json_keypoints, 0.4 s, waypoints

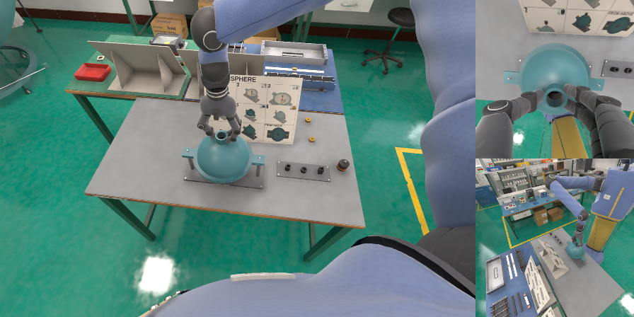R 654 -86 253, -1 0 -100, -33 -94 1, 33, tips 0 -30 176, 15 24 177, -15 27 178. Head -13 55. Camera 129 -22 870, 55 -13 -82, -23 -97 0
{"arm": {"points": [654.5, -85.8, 373.5, 662.3, -61.2, 253.3, 644.9, -111.3, 253.6], "thumb": [0.0, -29.8, 176.1], "index": [15.2, 24.4, 177.5], "middle": [-15.2, 26.9, 178.3]}, "head": [-0.233, 0.961]}

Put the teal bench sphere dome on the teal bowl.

{"arm": {"points": [654.5, -86.3, 372.0, 662.5, -60.9, 251.9, 644.6, -112.3, 252.2], "thumb": [0.0, -31.8, 176.1], "index": [15.2, 25.6, 177.5], "middle": [-15.2, 28.1, 178.2]}}
